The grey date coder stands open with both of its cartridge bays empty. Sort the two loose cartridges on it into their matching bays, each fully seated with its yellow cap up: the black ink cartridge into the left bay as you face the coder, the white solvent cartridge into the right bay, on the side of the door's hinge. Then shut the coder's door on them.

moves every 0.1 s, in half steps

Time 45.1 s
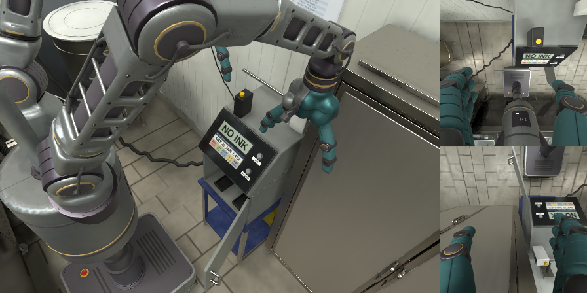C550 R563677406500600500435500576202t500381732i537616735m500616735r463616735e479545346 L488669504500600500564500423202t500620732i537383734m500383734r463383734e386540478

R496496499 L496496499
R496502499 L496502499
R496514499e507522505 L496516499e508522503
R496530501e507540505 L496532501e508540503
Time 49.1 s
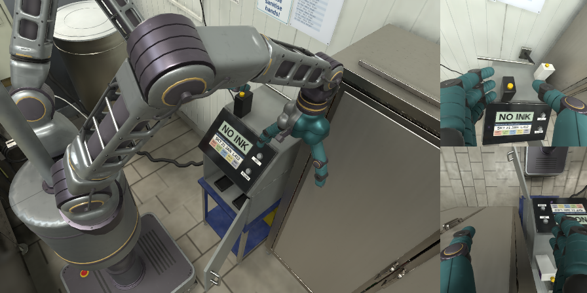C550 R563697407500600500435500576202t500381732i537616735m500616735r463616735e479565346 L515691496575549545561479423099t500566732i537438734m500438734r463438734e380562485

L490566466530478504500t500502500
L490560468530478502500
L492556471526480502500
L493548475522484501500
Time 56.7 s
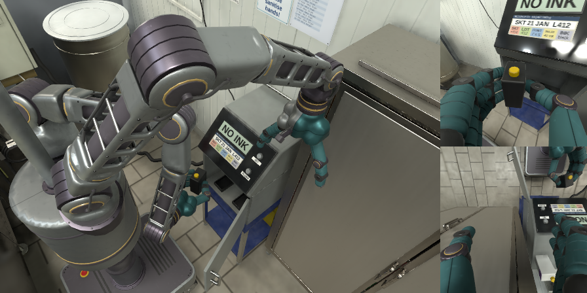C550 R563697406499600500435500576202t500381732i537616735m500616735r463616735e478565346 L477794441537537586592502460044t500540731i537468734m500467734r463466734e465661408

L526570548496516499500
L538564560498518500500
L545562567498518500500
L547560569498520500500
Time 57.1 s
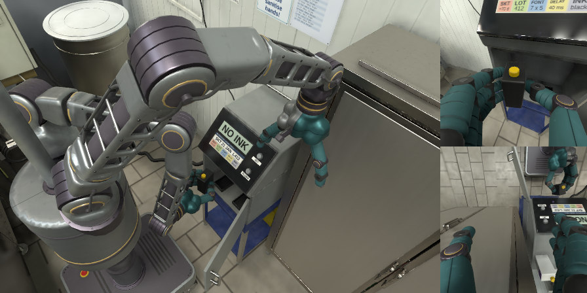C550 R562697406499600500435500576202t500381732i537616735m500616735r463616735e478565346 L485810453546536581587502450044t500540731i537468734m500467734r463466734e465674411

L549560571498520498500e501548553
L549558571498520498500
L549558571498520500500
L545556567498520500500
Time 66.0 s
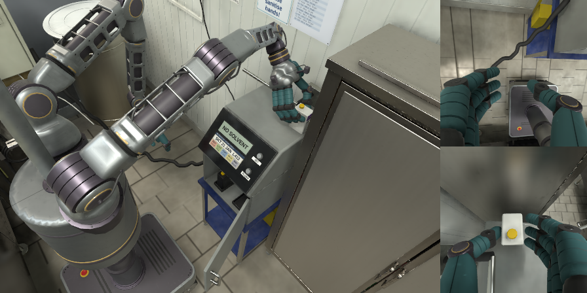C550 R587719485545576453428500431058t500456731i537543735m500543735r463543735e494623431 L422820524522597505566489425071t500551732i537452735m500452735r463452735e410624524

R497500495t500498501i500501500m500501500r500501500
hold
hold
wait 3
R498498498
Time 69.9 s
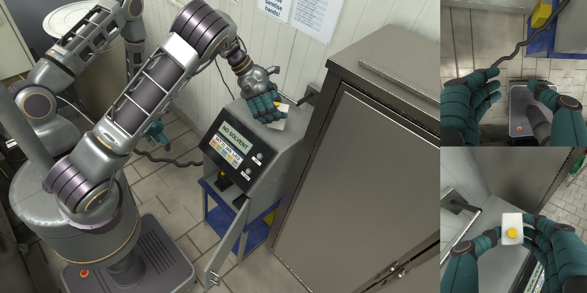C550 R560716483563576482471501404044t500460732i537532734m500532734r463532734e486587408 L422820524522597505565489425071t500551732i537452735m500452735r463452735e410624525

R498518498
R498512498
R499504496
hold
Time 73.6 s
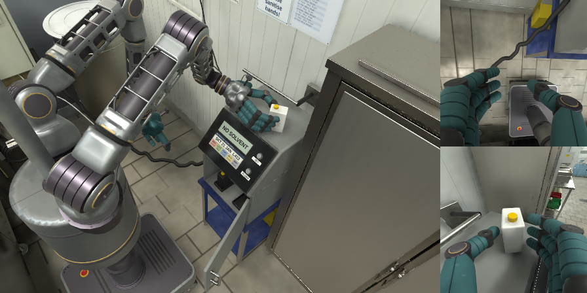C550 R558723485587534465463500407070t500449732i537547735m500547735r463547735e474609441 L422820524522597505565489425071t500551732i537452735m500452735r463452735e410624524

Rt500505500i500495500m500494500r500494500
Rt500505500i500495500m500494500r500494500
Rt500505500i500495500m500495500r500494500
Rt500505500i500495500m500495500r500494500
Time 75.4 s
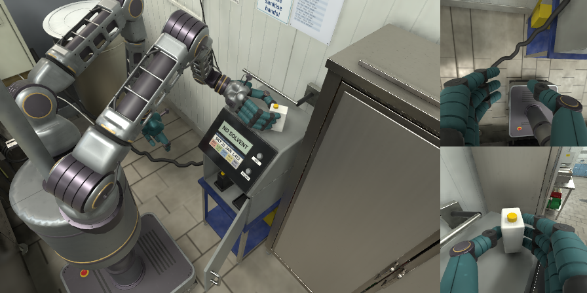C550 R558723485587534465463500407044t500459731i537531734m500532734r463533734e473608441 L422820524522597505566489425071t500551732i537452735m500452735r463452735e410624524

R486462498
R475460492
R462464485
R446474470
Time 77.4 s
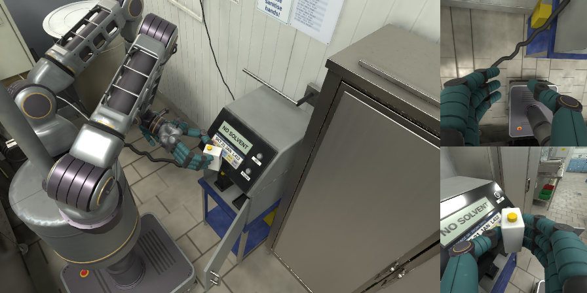C550 R487757451587535466463501407044t500459731i537531734m500532734r463533734e450620459 L422820524522597505566489425071t500551732i537452735m500452735r463452735e411624524

R436576469
R439578471501500504500
R447578477501496504500
R460580480499494506500
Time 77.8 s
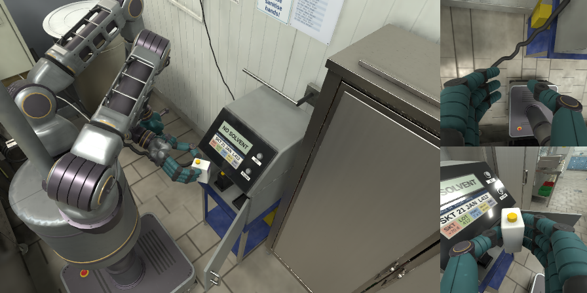C550 R475774446587536467465500406044t500459731i537531734m500532734r463533734e442637468 L422820524522597505566489425071t500551732i537452735m500452735r463452735e411624524

R473582488499490506500e479580519
R488586498499486504500e484582516
R503590505497482506500
R515590510497478506500
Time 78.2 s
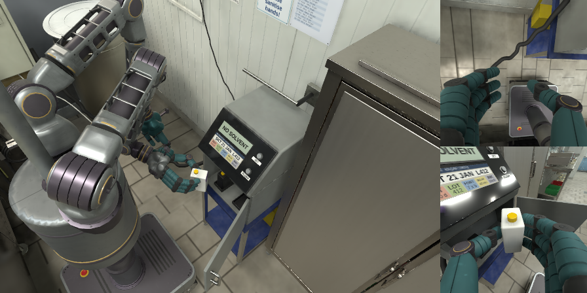C550 R473794446590537475475497403044t500459731i537531734m500532734r463533734e436656472 L422820524522597505566489425071t500551732i537452735m500452735r463452735e411624524

R526592516497474506500
R534588517497472506500
R540582516499470506500e494568497
R549574513501468504500
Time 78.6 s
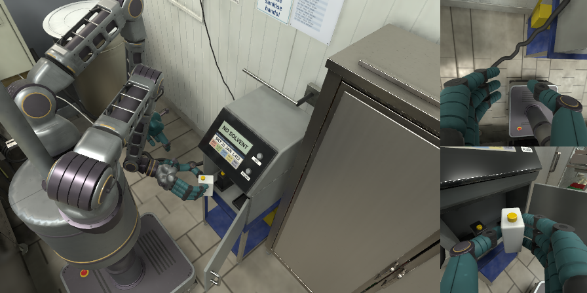C550 R480812450592537490491494401044t500459731i537531734m500532734r463533734e431674472 L422820524522597505566489425071t500551732i537452735m500452735r463452735e411624524

R560564506501466504500
R570554504501464504500
R579544499504464503500
R587538496504464501500e512554487
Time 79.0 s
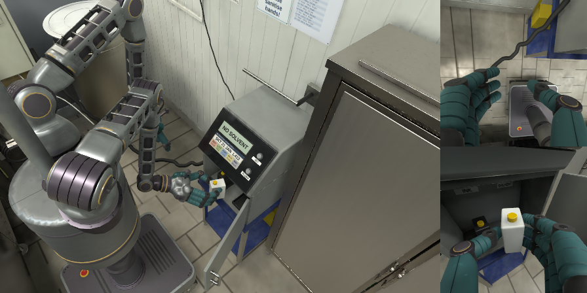C550 R495826453592537514516496401044t500459731i537531734m500532734r463533734e429687471 L422820524522597505565489425071t500551732i537452735m500452735r463452735e411624524

R594534495504462501500e519562482
R594530493504462501500e519566478
R592528492504464501500e520572472
R582524493502470498500e545564468
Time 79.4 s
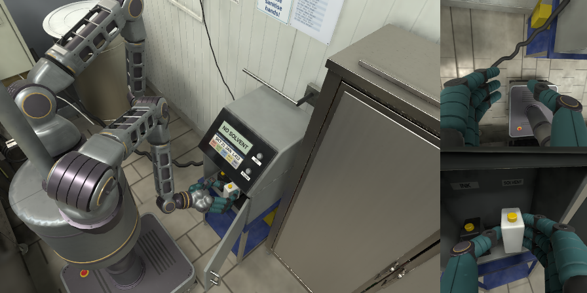C550 R517836453583535543546499411044t500459731i537531734m500532734r463533734e433703466 L422820524522597505565489425071t500551732i537452735m500452735r463452735e411624524

R567520495502476498500e578548462
R551512495502482500500e581526467
R535504495500488500500e562514474
R517498494500494500500e538504485
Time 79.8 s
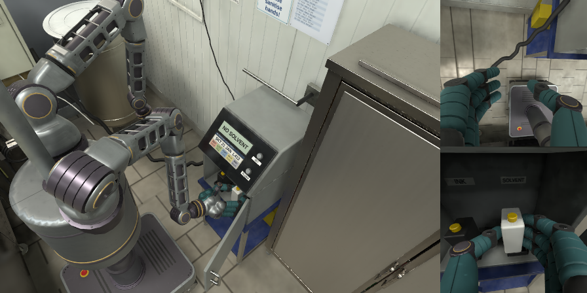C550 R526839453578534553557499418044t500459731i537531734m500532734r463533734e447711459 L422820524522597505566489425071t500551732i537452735m500452735r463452735e410624524

R506494497
L498496498
hold
hold
Rt500521494m500487496
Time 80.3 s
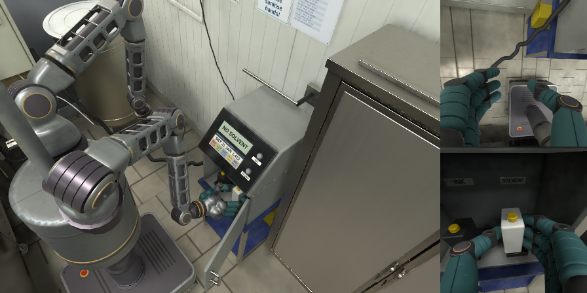C550 R527839453577534553557500418044t500459731i537531734m500532734r463533734e449711458 L422820524522597505565489425071t500551732i537452735m500452735r463452735e410624525

hold
R500494500
hold
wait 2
R502500498
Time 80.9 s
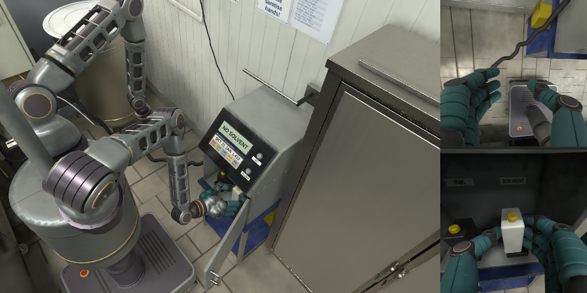C550 R527839453577534553557500418044t500459731i537531734m500532734r463533734e449710458 L422820524522597505566489425071t500551732i537452735m500452735r463452735e410624525

R508504499
R516508498e518512488
R522512499e528512484
R522518499e533514480
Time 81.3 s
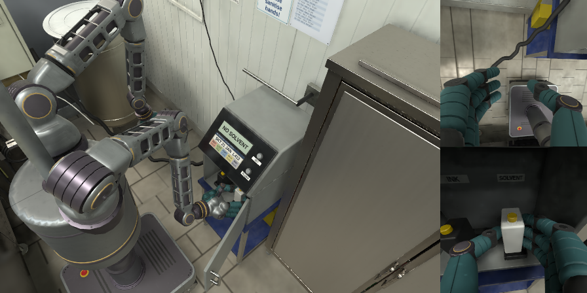C550 R531842454578534553557500418044t500459731i537531734m500532734r463533734e452712456 L422820524522597505565489425071t500551732i537452735m500452735r463452735e410624525

R516518498e533514478
R508518497500500500500e531514478
R503518496e529512480
R499518496e529512480
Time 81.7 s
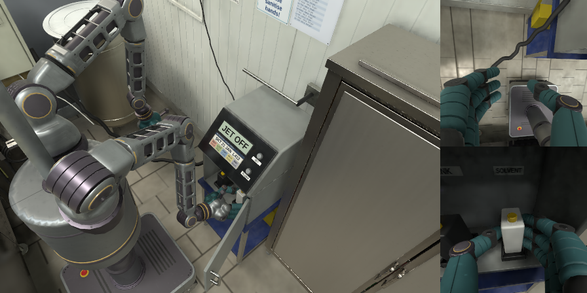C550 R533847454578533553556499417044t500459731i537531734m500532734r463533734e458715452 L422820524522597505565489425071t500551732i537452735m500452735r463452735e410624525

R499516496e527512481
R500510500e518508486
R498512498e512508489
Re505508493
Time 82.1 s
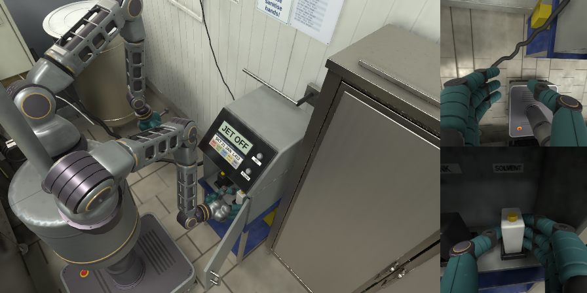C550 R533848454578533553556500417044t500459731i537531735m500532734r463533734e462716449 L422820524522597505565489425071t500551732i537452735m500452735r463452735e410624525

hold
hold
hold
R498506498t500511497i500494498m500494498r500494498
R498502498t500501500i500499500m500499500r500499500
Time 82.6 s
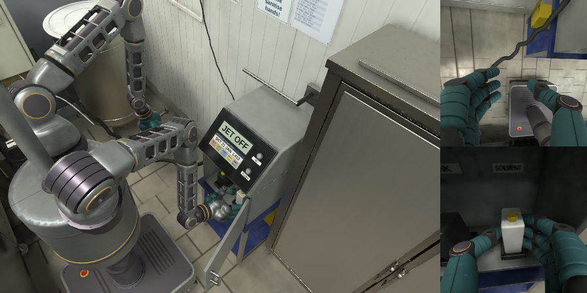C550 R533848454578533553557500418045t500459731i537531735m500532734r463533734e463716449 L422820524522597505565489425071t500551732i537452735m500452735r463452735e410624525

R498498498t500499500i500501500m500501500r500501500
R498494498t500498500i500502500m500501500r500501500
R493492495t500498500i500502500m500502500r500502500
R483492490t500498500i500503500m500502500r500503500
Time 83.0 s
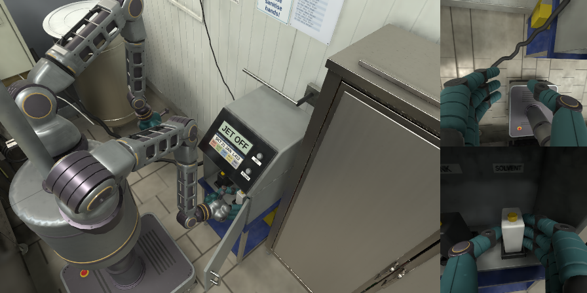C550 R532847453578534553557500418050t500456732i537534735m500535735r463536735e462715450 L422820524522597505565489425071t500551732i537452735m500452735r463452735e410624525

R469492478t500492500i500512500m500512500r500511500
R458492468t500494500m500512500e494512497
R447492462t500497500m500509500r500507500e499512494
R443488458500502500500m500502500r500502500e501508494
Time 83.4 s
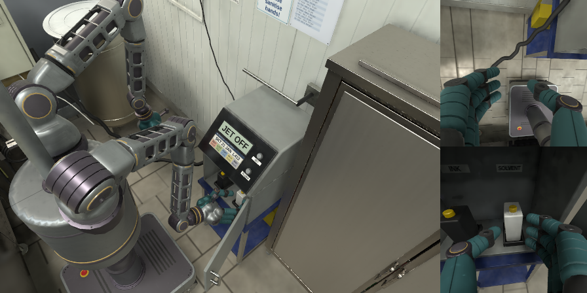C550 R522846447578535552556499417067t500451732i537545735m500546735r463546735e461716450 L422820524522597505565489425071t500551732i537452735m500452735r463452735e410624525

R445476460499508504500e503488505
R452464467499514508500e510462516
R459450476498520514500e521428523
R465440479496526518500e533400525
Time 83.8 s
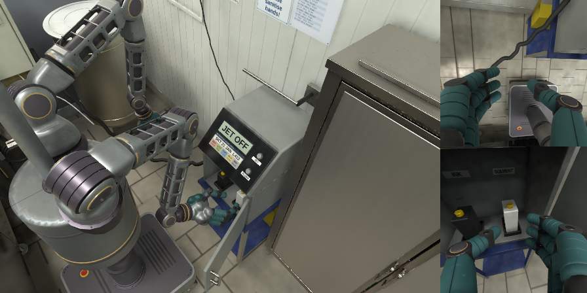C550 R512838440580543542546502411067t500451732i537545735m500546735r463546735e463707453 L422820524522597505565489425071t500551732i537452735m500452735r463452735e410624525

R468434481493530519500e540384520
R470432482493532519500e543378512
R472428480495532520500e546374502
R473428478495532520500e545372494
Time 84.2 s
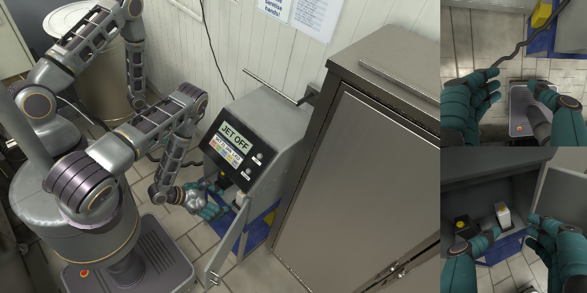C550 R505824435580557520523502403066t500451732i537545735m500546735r463546735e473680456 L422820524522597505565489425071t500551732i537452735m500452735r463452735e410624525

R476424470495532520500e547372482
R479422465495532520500e549372470
R484418457497532520500
R486416452497532520500
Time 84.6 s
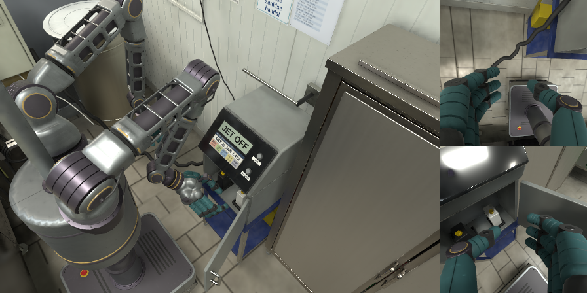C550 R500807427573569500500501400066t500451732i537545735m500546735r463546735e482653450 L422820524522597505565489425071t500551732i537452735m500452735r463452735e410624525

R489414448497534520500
R492414444497534520500e523362437
R492416444498532518500
R491416446498532518500
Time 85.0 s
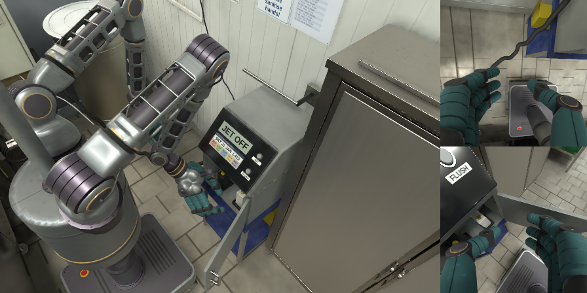C550 R498790416561578484477498403066t500451732i537545735m500546735r463546735e489623436 L422820524522597505565489425071t500551732i537452735m500452735r463452735e410624525

R494420445498532518500
R495422445498532518500
R504432440500532518500
R515446435504532517500
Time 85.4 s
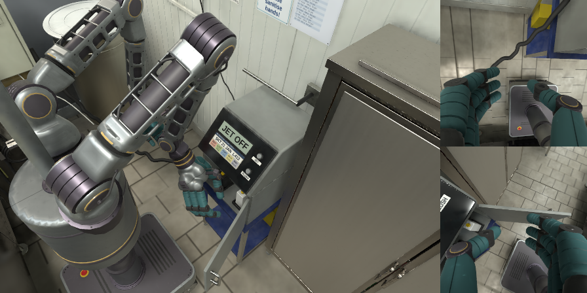C550 R497775404545585472456494410066t500451732i537545735m500546735r463546735e491597414 L422820524522597505565489425071t500551732i537452735m500452735r463452735e410624525

R528466427508532513500
R541484423511530510500
R553502421515528506500
R564516418520528503500e544496383
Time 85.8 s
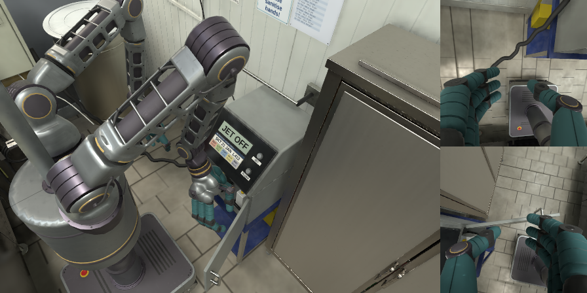C550 R506773388533590473438499422066t500451732i537545735m500546735r463546735e496587390 L422820524522597505565489425071t500551732i537452735m500452735r463452735e410624525

R568524415522526503500
R571528413522526501500
R568530418522524501500
R561530424524522503500
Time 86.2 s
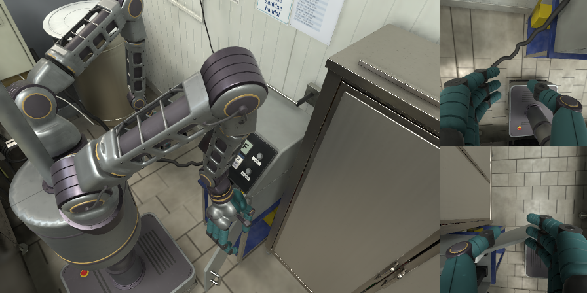C550 R521781371526595482424509436066t500451732i537545735m500546735r463546735e504589365 L422820524522597505565489425071t500551732i537452735m500452735r463452735e410624525

R551532434523520507500
R542536445525518511500
R530542460526516514500
R518546470528512518500
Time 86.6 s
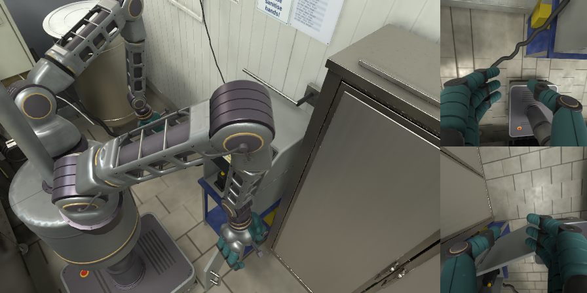C550 R529790360514599496415511449066t500451732i537545735m500546735r463546735e507593346 L422820524522597505565489425071t500551732i537452735m500452735r463452735e410624525

R509548479528508520500
R504550488529506522500
R499552492529506522500
R499552492527506522500
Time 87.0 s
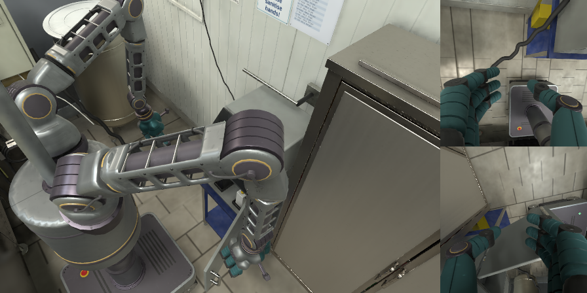C550 R529802358497599517411505455066t500451732i537545735m500546735r463546735e514604339 L422820524522597505565489425071t500551732i537452735m500452735r463452735e410624525

R499546492526504520500
R499538496522504515500
R497526495515504510500
R496516499509502505500
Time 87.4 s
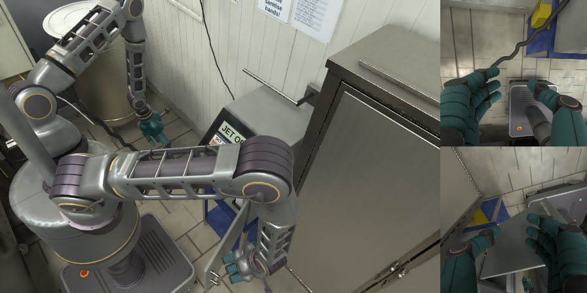C550 R529810357486594531409500458066t500451732i537545735m500546735r463546735e519617335 L422820523522597505566489425071t500551732i537452735m500452735r463452735e410624525

R498506502
hold
hold
R498496502500500500500
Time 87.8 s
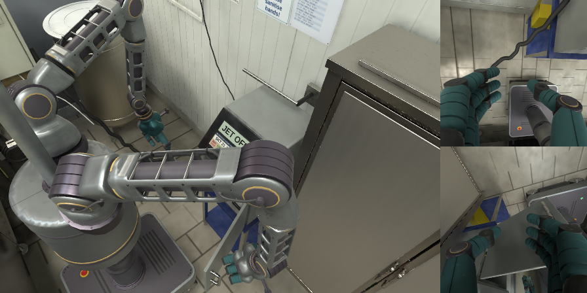C550 R529811357486594532409500458066t500451732i537545735m500546735r463546735e520619333 L422820524522597505565489425071t500551732i537452735m500452735r463452735e410624525

hold
hold
R492496503
R485496506
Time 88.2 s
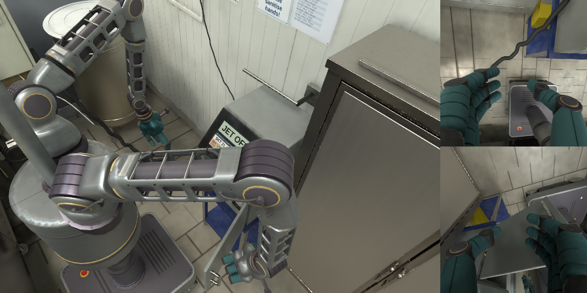C550 R528811358485594532409500458066t500451732i537545735m500546735r463546735e520619334 L422820523522597505566489425071t500551732i537452735m500452735r463452735e410624525

R476496511500502500500
R466496515502502500500
R451498521504504501500
R438498528506508501500
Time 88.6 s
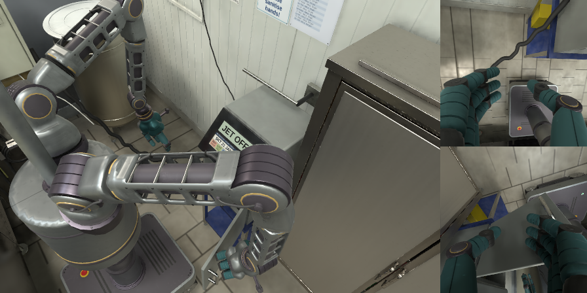C550 R520811362486593533408500460066t500451732i537545735m500546735r463546735e519619330 L422820523522597505565489425071t500551732i537452735m500452735r463452735e410624525

R421498533510514503500
R412496538514518504500
R409498544518518504500e479536400
R417498549518518504500e482546413
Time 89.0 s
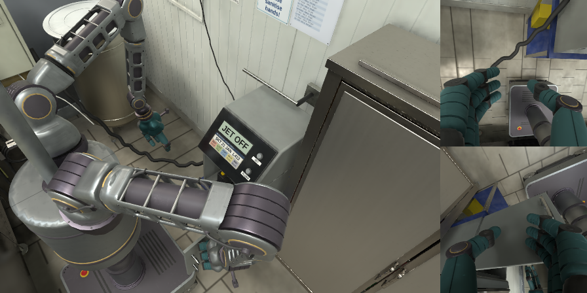C550 R503811371488590543404500472066t500451732i537545735m500546735r463545735e515623312 L422820523522597505566489425071t500551732i537452735m500452735r463452735e410624525

R433498547516516504500e482548423
R450498542514514504500e484546437
R456498538514512502500e499534476
R450498552514512502500e524530530
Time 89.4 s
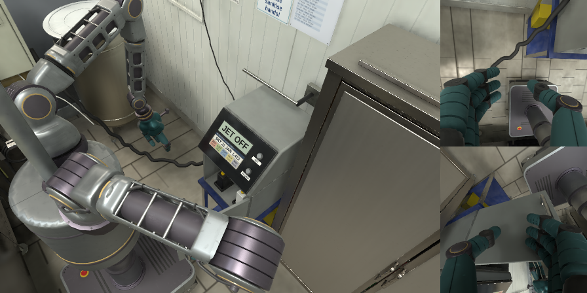C550 R493811380491585551402500482066t500451732i537545735m500546735r463545735e511631299 L422820523522597505566489425071t500551732i537452735m500452735r463452735e410624525

R445500565514516502500e537538554
R443500579516518502500
R448500582516518500500
R456498587516518500500
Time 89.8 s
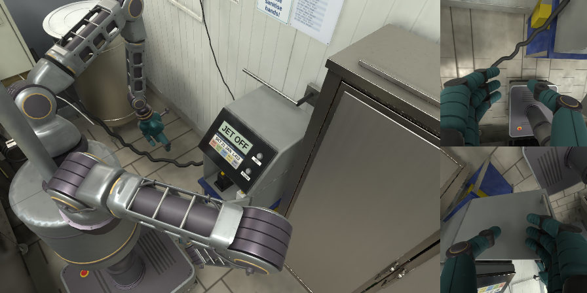C550 R482811398498579562400501496066t500451732i537545735m500546735r463545735e519641309 L422820524522597505565489425071t500551732i537452735m500452735r463452735e410624525

R463498592516520500500
R471498595516520500500e523582536
R480500598516518500500e518586533
R488498599516518498500e514588532 Le500502502
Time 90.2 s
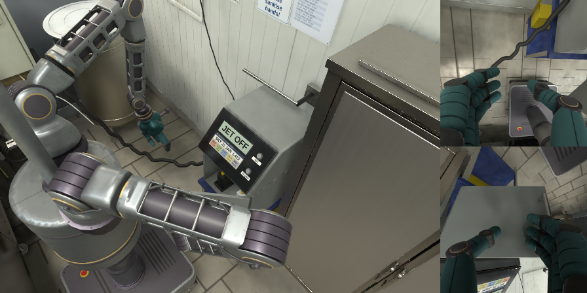C550 R478812419507571570401500510066t500451732i537545735m500546735r463545735e524658317 L422820524522597505566489425071t500551732i537452735m500452735r463452735e410624524

R499498599516518498500e508590533
R506496600517520496500e508586533
R515498597517520496500
R524498592519520497500
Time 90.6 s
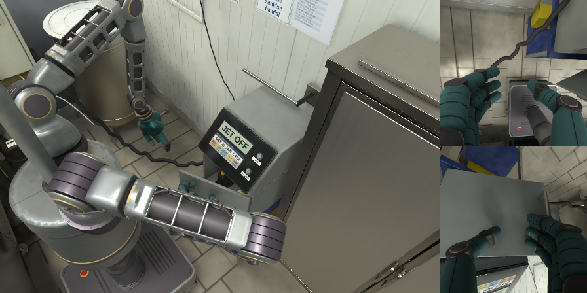C550 R481812440520563575403500525066t500451732i537545735m500546735r463545735e526676325 L422820524522597505566489425071t500551732i537452735m500452735r463452735e410624525

R530498587519520495500e493584523
R532498577517520494500e489582523
R529496565515516494500e487570518
R525494550513512496500
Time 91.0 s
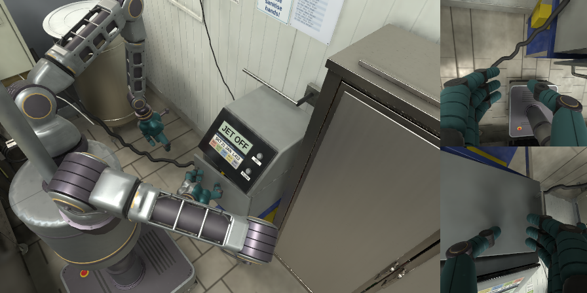C550 R488812455532554578407500538066t500451732i537545735m500546735r463546735e524692330 L422820524522597505566489425071t500551732i537452735m500452735r463452735e410624525

R521496535509510495500
R515496524506506497500
R510496514504504499500
R505496507
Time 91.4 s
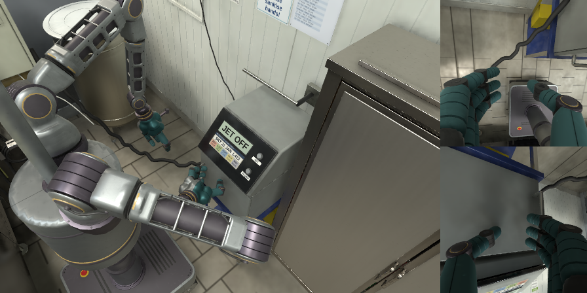C550 R491812460536551578409500542065t500452731i537545735m500546735r463546735e523697332 L422820524522597505565489425071t500551732i537452735m500452735r463452735e410624525

R501496504502500498500
R498494502
R493492495
R480486483e502494500
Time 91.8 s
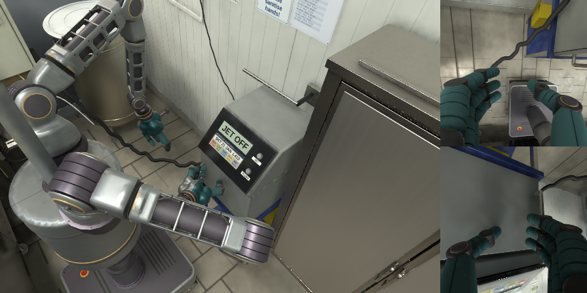C550 R490811459537550578409500542065t500452732i537545735m500546735r463546735e523698332 L422820524522597505566489425071t500551732i537452735m500452735r463452735e410624525

R466482467e508484515
R452476453e503492506
R439472443e495506481
R438474439e488518468
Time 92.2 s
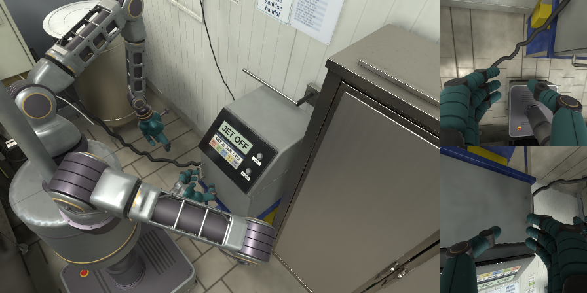C550 R479806448536550578409500542066t500452732i537545735m500546735r463546735e523696331 L422820524522597505565489425071t500551732i537452735m500452735r463452735e410624525

R445476446e486520468
R455480459e488518472
R469486474
R482492485
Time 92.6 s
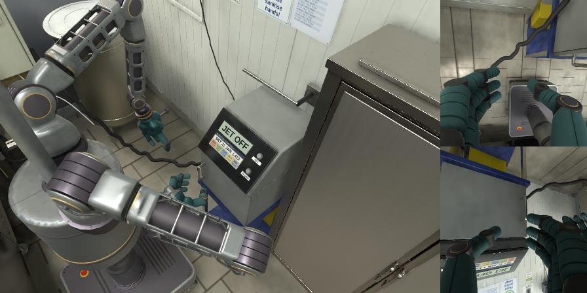C550 R471803440536550578409500542066t500452732i537545735m500546735r463546735e521699325 L422820524522597505566489425071t500551732i537452735m500452735r463452735e410624525

hold
hold
hold
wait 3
R496498499
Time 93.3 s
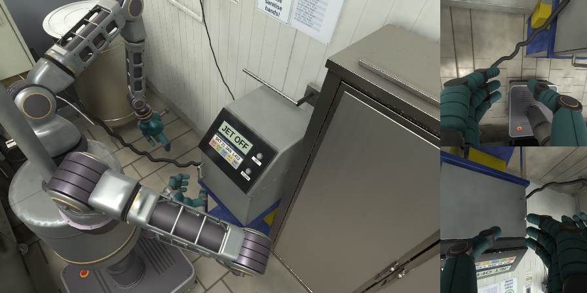C550 R471803440536550579409500542066t500452732i537545735m500546735r463546735e521700325 L422820524522597505565489425071t500551732i537452735m500452735r463452735e410624525

hold
hold
hold
hold
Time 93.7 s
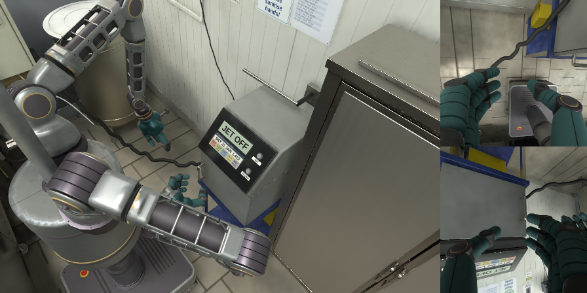C550 R470803440536550579409500542066t500452732i537545735m500546735r463546735e521700325 L422820524522597505566489425071t500551732i537452735m500452735r463452735e410624525

hold
hold
hold
hold
